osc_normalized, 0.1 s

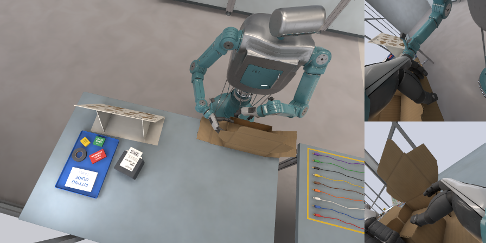R 472 -113 943, 1 100 -7, 100 0 10, 71, tips 19 7 125, 21 89 126, 6 96 125. L 375 -44 922, 1 -1 -100, -4 100 -1, 56, tips 15 -11 124, 21 -82 125, 4 -82 125. Base. Camera 978 -316 2056, -39 -7 -92, -24 97 3

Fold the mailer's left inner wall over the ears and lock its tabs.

[0.000, 0.000, 0.000, 0.000, 0.000, 0.000, -0.53, 0.000, -0.006, 0.000, 0.000, 0.000, 0.000, 0.000, 0.000, 0.000, -0.062, 0.037, 0.006, -0.056, 0.018, 0.056, -0.14, 0.000, 0.000, 0.000, 0.000, 0.000, 0.000, 0.000, 0.000, 0.000, 0.000, 0.000, 0.000]
